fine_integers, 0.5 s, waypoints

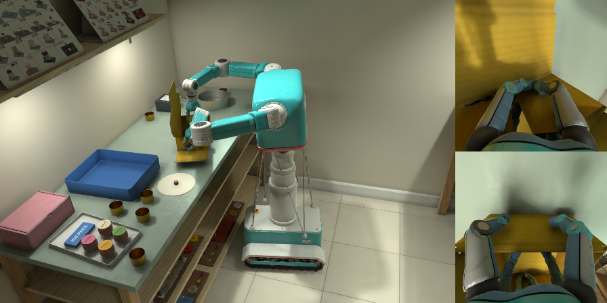R 501 -97 62, -2 9 -100, -79 61 7, 71, tips 0 -51 123, 45 0 123, 0 33 124, -33 0 123. L 505 124 19, 45 0 -89, 61 73 31, 6, tips 0 9 123, 7 0 123, 0 -11 124, -8 0 122. Base. Camera -28 1883 1084, 15 -84 -52, -99 -13 -8
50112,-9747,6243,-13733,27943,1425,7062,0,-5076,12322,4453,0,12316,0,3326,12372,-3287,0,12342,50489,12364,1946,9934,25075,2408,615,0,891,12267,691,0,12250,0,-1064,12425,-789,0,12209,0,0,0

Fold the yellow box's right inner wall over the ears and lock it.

50342,-10391,3549,-13880,28260,10,5660,0,-4174,12323,3237,0,12215,0,2827,12164,-2797,0,12139,50622,12549,671,9864,24809,2781,0,0,513,12048,152,0,11924,0,-151,11912,-275,0,11951,-7,0,-3
